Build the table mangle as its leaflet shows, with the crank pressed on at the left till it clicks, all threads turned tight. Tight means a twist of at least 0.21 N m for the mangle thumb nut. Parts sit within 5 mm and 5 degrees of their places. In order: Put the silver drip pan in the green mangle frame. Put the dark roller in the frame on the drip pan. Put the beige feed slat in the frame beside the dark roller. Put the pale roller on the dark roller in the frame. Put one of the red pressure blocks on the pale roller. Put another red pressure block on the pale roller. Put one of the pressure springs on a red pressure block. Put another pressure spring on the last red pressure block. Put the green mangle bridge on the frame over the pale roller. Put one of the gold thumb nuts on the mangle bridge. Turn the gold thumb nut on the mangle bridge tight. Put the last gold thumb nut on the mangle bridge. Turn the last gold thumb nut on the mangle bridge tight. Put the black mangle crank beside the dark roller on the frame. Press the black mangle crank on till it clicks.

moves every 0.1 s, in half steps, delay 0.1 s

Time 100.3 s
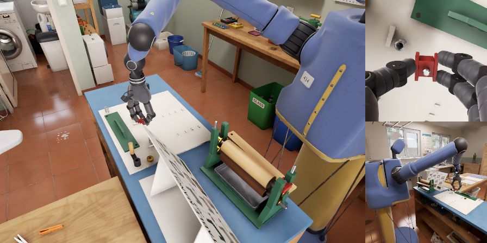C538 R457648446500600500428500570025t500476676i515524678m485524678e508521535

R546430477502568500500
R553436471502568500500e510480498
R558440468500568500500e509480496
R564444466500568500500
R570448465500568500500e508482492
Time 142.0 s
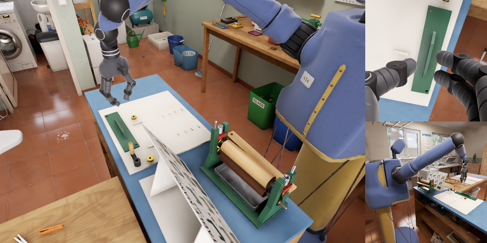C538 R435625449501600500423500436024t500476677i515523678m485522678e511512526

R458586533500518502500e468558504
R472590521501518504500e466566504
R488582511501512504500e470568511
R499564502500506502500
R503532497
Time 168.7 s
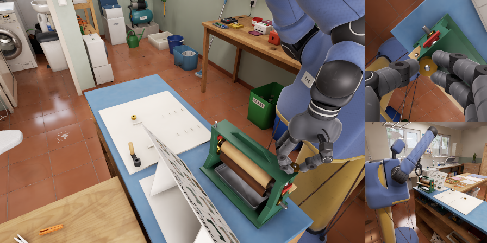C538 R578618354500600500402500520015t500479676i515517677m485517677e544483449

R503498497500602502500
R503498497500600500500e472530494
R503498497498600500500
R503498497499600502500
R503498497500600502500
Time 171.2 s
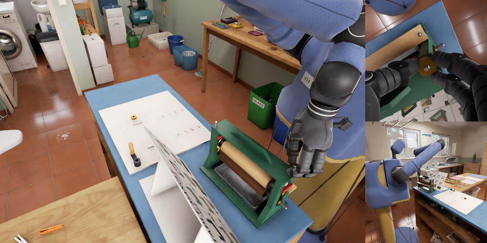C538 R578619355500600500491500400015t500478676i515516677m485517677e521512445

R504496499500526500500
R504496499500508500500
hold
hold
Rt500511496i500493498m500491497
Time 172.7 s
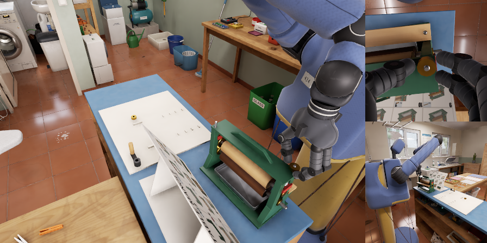C538 R578619355500600500548501412028t500473676i515523677m485525678e528500447

R501498498501400498500m500501500e520474506
R501498498502400500500
R501498498500400500500e524472505
R504500499500400500500
R501498498500400500500e524474505
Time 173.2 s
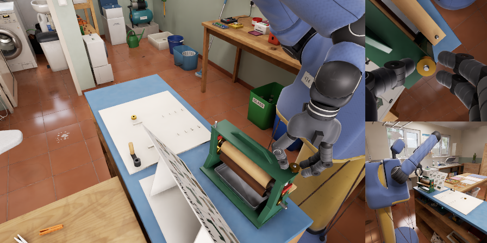C538 R577619355500600500599500485030t500473677i515525678m485526678e534493448

R501498498501400498500
R503498497501400498500e526474504
R503498497500400500500
R504498499500400500500
R504498499500400500500e528474504
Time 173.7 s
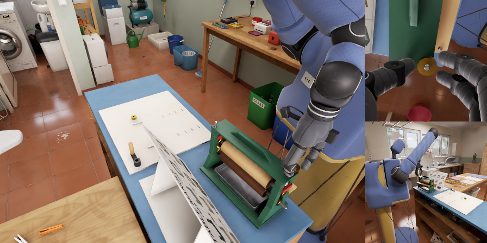C538 R578619354500600500572500569030t500473677i515525678m485526678e542486449

R504498499501400498500
R504498499501400498500e533472502
R504498499500400498500
R504498501500398500500
R504498501500396500500e535474500
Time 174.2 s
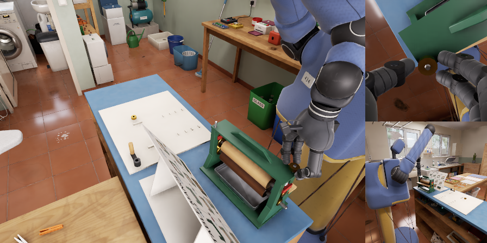C538 R578619354500600500488500599030t500473677i515525678m485526678e551478449

R502498501500394498500
R504498501501396498500e537476501
R502498501502396500500
R502498501500396500500
R502498501500396498500e537478499
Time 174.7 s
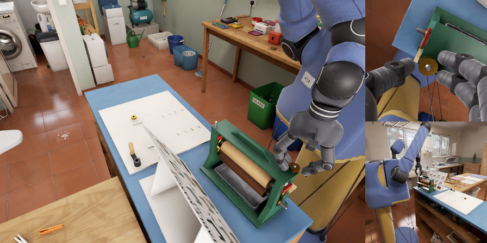C538 R578618354499600501412499547030t500473677i515526678m485526678e561471449

R502500501501396498500
R502498501501396498500
R502498501500396498500e542482496
R500498502500418500500
R502498501500448500500
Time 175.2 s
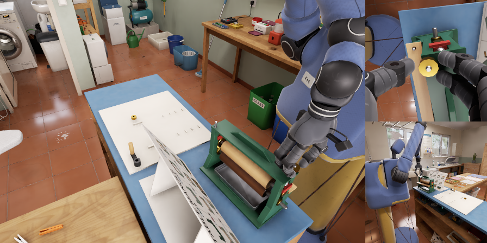C538 R578619355500600500410500457030t500473677i515526678m485526678e573466448

R502498500500476500500
R500498498500492500500
hold
hold
hold
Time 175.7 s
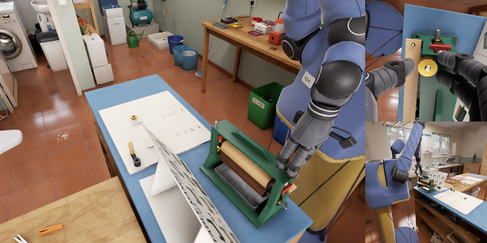C538 R578618355500600500418500442030t500473677i515526678m485526678e576464447

hold
R504500501
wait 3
Rt500505500i500496500m500495500
hold
Rt500505500i500496500m500495500
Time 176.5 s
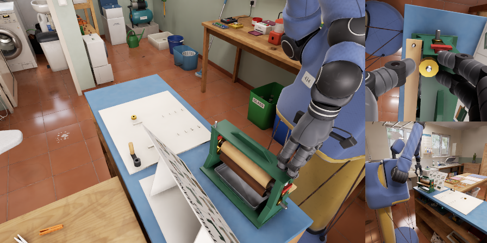C538 R579619355500600500418500442028t500474677i515525678m485525678e576464447

R502498501500502500500t500505500i500496500m500495500
R502498501500506500500t500505500i500496500m500500499
R502498500500514500500t500502500i500501500m500501500
R504498499500538500500t500506497i500495498m500494498
R504498499500564500500t500512495i500491497m500488497
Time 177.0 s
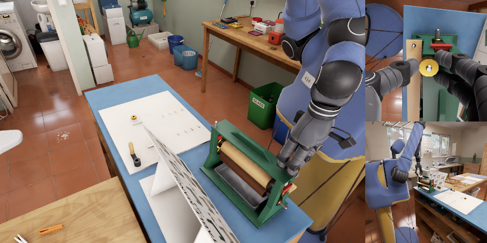C538 R578619355500600500414500449019t500480677i515521678m485522678e575465448

R501498498498586500500t500511495m500489497e462516503
R501498498499598502500t500512495i500489496m500489497
R504498499500602502500t500515494i500489496
R502498500500604502500t500517493i500487496m500489496
R502498500499604502500t500518492i500486495m500488495e458526504
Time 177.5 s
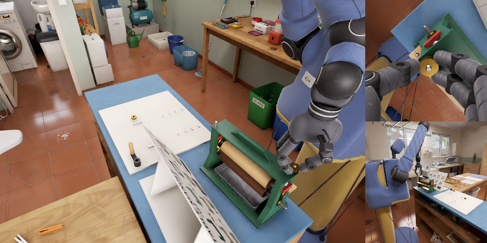C538 R579619354500600500404500529015t500481676i515520678m485519678e565469448

R502498500499606502500
R502496501500604500500e461526501
R500496502500604500500
R502498501500604502500
R503498503500606502500e463528499
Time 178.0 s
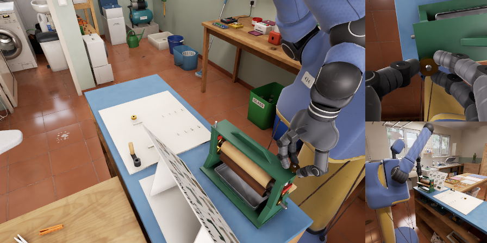C538 R578619354500600500469500595015t500481676i515519678m485518677e554476449

R503496503500604502500
R503496503500604502500
R503496503499602502500e465528500
R503496503499600502500
R505496505500600500500e469526499
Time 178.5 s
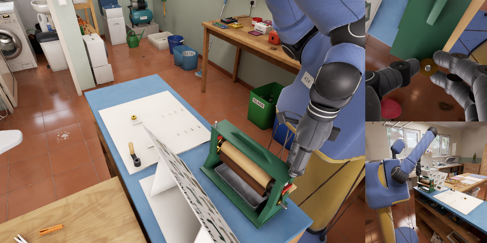C538 R577619354500600500551500586015t500480676i515519678m485517677e544483449

R505496505500600500500
R505496503500602500500i500488495m500491497
R505496503500600500500e470530497
R507496504500600502500
R507496504500600502500
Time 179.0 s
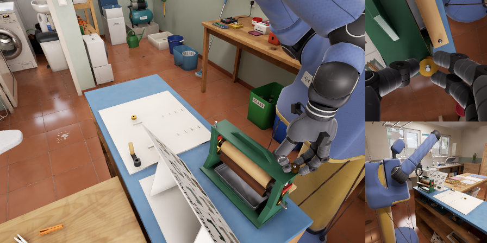C538 R577619354500600500600500503015t500480676i515518677m485518677e536491449

R507496502500600500500e475530498
R509496502500600500500
R509496502500600502500
R509496502500598502500e478526495
R508496500498598500500e481524498
